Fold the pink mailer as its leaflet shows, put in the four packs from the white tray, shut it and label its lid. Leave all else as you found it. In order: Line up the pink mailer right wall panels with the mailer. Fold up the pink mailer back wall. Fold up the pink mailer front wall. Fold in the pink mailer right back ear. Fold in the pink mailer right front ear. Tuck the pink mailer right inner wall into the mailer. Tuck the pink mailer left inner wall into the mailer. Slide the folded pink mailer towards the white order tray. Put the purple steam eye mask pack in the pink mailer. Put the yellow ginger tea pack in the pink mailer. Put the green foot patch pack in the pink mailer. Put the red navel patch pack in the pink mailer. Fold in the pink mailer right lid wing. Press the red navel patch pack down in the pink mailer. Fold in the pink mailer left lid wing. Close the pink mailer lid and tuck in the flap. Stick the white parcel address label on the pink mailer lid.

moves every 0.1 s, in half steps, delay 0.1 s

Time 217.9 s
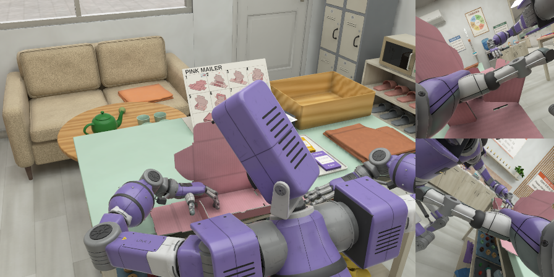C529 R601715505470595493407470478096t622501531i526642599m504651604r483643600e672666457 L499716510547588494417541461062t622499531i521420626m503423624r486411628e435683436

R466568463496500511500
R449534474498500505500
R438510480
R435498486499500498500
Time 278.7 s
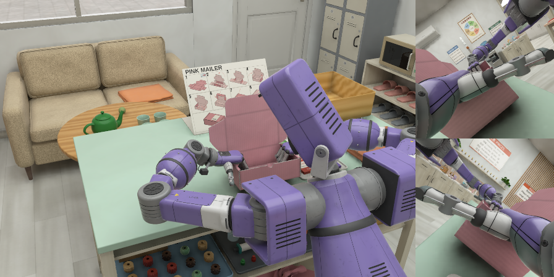C529 R569708561455588486415453475014t622501531i519531594m503529597r491534597e675670543 L532707550545588513415547475013t622498532i519466594m508473605r490466597e464676472

Li500502500 B506488500
Li500503500
Li500504499
hold
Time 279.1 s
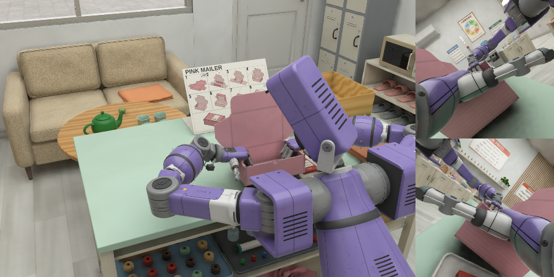C529 R573708566455588486415453475014t622501531i519531594m503529597r491534597e679670548 L536707555545588513415547475012t622498532i519468596m508473605r490466597e468676477

hold
Li500501497
Li500500496
Li500499498
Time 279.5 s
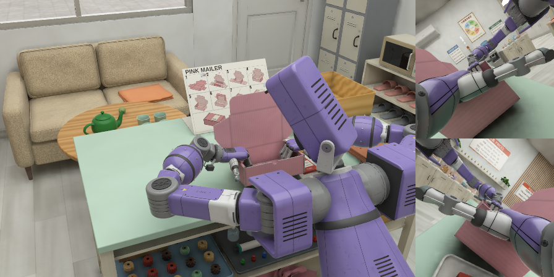C529 R573708565455588486415453475014t622501531i519531594m503529597r491534597e678670548 L536707555545588513415547475011t622498532i519470596m508473604r490466597e468676477

Li500499497
Li500499498
Li499500499
Li499501501
R496500502 L498500501i499502501
R491502504500498500500 L492502502i500503501
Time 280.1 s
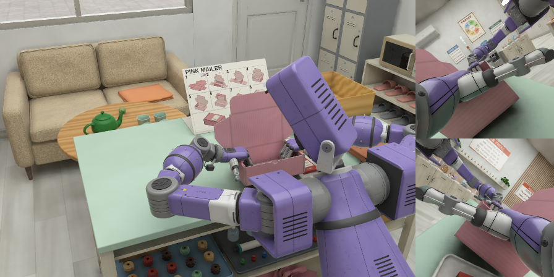C529 R573708565455588486415453475014t622501531i519531594m503529597r491534597e678670548 L536707555545588513415547475012t622498532i519468594m508473604r490466597e468676477

R485502510 L482502505500498500500i501503501
R474502515500496500500 L471502508500494500500
R467504519500494500500 L462504510500494500500i502501499
R464504522500494500500 L459506512500494500500i501500497
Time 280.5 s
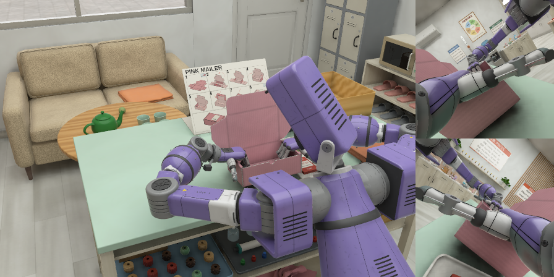C529 R569708567456588485416453473014t622501531i518531594m503529597r491534597e675671550 L532708556545588514416547473011t622498532i520470597m508473604r490466597e468676476

R463504525501496502500 L459506512500494500500i500499498
R463504525501496502500 L456504511500492500500i499498498
R466506522501496502500 L458506510502492499500i498499497
R468508521502496499500 L462510508i498500496
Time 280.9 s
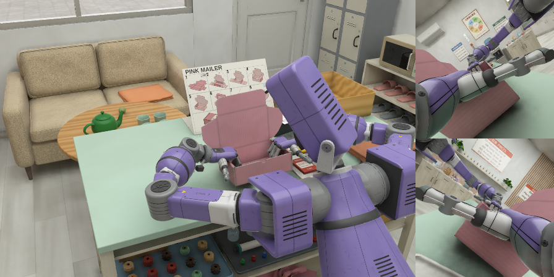C529 R561709572456588483417453470014t622501531i519531595m503530598r491534597e666673556 L524709558544588515417547470013t622498532i520468596m508473605r490466597e468677475

R477514516502496499500 L472516507500496500500i498503496
R488522511i501500500 L485524505i499505496e500502500
R493528504 L496528502i501506497
R496520502i502499500 L501520502i501506497
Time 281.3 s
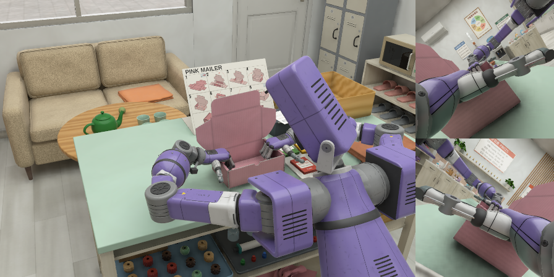C529 R556712574457588482418453467014t622501531i519532595m503530598r491534597e659675558 L519712560544588517418547468013t622498532i518467595m507473605r490466597e468678475

Ri502498500 Li502505499
Ri501497499 Li502503501m500501499
R500500500i499498498 L500500500i501500502m501502496
Li500497502m502503495
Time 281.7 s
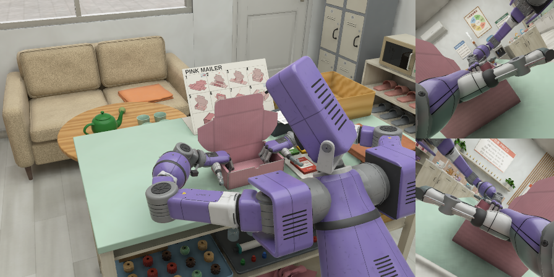C529 R555715574457588483418453467014t622501531i521531596m503530598r491534597e658677558 L520714561544588517418547467010t622498532i520472595m508475603r490466597e468679475

Ri498500498 Li499494501m502503495
Ri498501498 Li499494501
Ri498502499 Li499498499
Ri499503500 Li499501499
